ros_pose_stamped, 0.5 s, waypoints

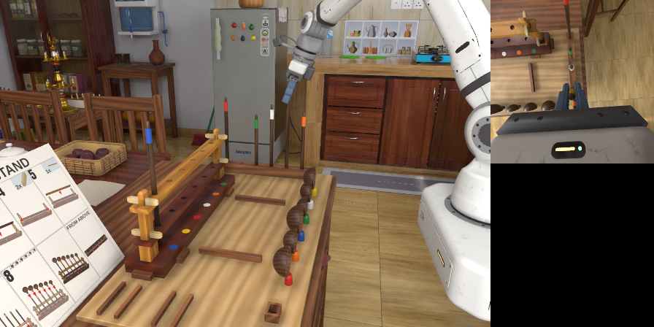R 498 -460 268, 34 -4 -94, -9 -100 1, 11. Base. Camera 393 785 542, 17 -92 -36, -98 -18 -1
pose: {position: {x: 0.4978, y: -0.4602, z: 0.2682}, orientation: {x: 0.984, y: -0.044, z: 0.173, w: 0.011}}
gripper: {position: 0.0110}
base: {forward: 0.0000, left: 0.0000, turn_left: 0.000}

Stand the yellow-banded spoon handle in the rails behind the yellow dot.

pose: {position: {x: 0.5742, y: -0.2950, z: 0.3583}, orientation: {x: 0.984, y: -0.045, z: 0.174, w: 0.009}}
gripper: {position: 0.0000}
base: {forward: 0.0002, left: 0.0000, turn_left: 0.000}
